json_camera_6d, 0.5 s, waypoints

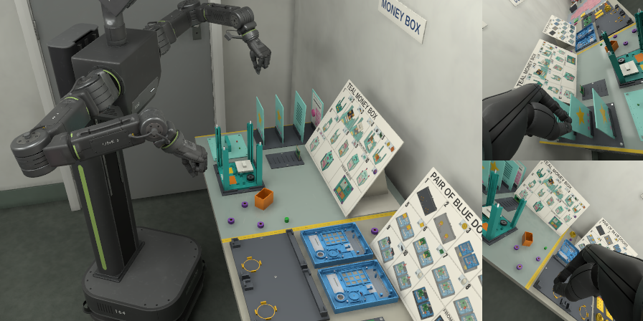R -123 34 1403, 2 82 58, 98 -13 15, 0, tips 11 32 104, 15 41 105, 5 37 58, -8 35 52, -18 34 47. L 65 -331 1913, 2 82 58, -70 -40 60, 0, tips 11 -32 104, 16 -41 105, 5 -37 60, -8 -34 53, -18 -33 48. Base. Camera 1092, -2 -82 -58
{"right": {"position": [-0.123, 0.034, 1.403], "rotation": [-0.200, -0.563, 0.802, 0.980, -0.132, 0.152], "gripper": 0.000, "thumb": [0.011, 0.032, 0.104], "index": [0.015, 0.041, 0.105], "middle": [0.005, 0.037, 0.058], "ring": [-0.008, 0.035, 0.052], "little": [-0.018, 0.034, 0.047]}, "left": {"position": [0.065, -0.331, 1.913], "rotation": [-0.716, 0.417, -0.559, -0.697, -0.400, 0.595], "gripper": 0.000, "thumb": [0.011, -0.032, 0.104], "index": [0.016, -0.041, 0.105], "middle": [0.005, -0.037, 0.060], "ring": [-0.008, -0.034, 0.053], "little": [-0.018, -0.033, 0.048]}, "base": [0.000, 0.000, 0.000]}

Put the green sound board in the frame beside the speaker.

{"right": {"position": [-0.123, 0.034, 1.403], "rotation": [-0.200, -0.564, 0.801, 0.979, -0.132, 0.152], "gripper": 0.000, "thumb": [0.012, 0.036, 0.103], "index": [0.015, 0.041, 0.104], "middle": [0.005, 0.037, 0.058], "ring": [-0.008, 0.035, 0.052], "little": [-0.018, 0.034, 0.047]}, "left": {"position": [0.065, -0.331, 1.912], "rotation": [-0.717, 0.418, -0.557, -0.696, -0.400, 0.596], "gripper": 0.000, "thumb": [0.012, -0.036, 0.104], "index": [0.016, -0.042, 0.105], "middle": [0.005, -0.037, 0.059], "ring": [-0.008, -0.035, 0.053], "little": [-0.017, -0.033, 0.048]}, "base": [-0.026, 0.013, 0.120]}
